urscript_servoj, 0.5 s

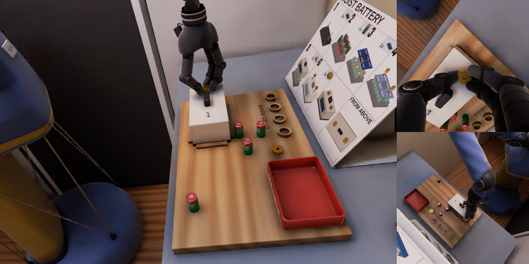R joints -30 125 28 125 -67 20 138, 591 -434 120, 0 0 -100, 99 15 0, 14, tips 0 -19 176, 15 17 178, -15 16 178. Torso joints 538. Base. Camera 287 -1038 515, 30 71 -64, 86 -50 -15
servoj([-0.5196, 2.1795, 0.4930, 2.1795, -1.1701, 0.3493, 2.4064])
rq_move(232)
set_thumb([0.000, -0.019, 0.176])
set_index([0.015, 0.017, 0.178])
set_middle([-0.015, 0.016, 0.178])
set_torso([0.538])
set_base([0.000, 0.000, 0.0000])

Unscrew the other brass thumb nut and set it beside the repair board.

servoj([-0.4885, 2.2179, 0.4265, 2.1753, -1.1132, 0.3641, 1.4655])
rq_move(255)
set_thumb([0.000, -0.011, 0.173])
set_index([0.015, 0.011, 0.176])
set_middle([-0.015, 0.010, 0.176])
set_base([0.000, 0.000, 0.0005])
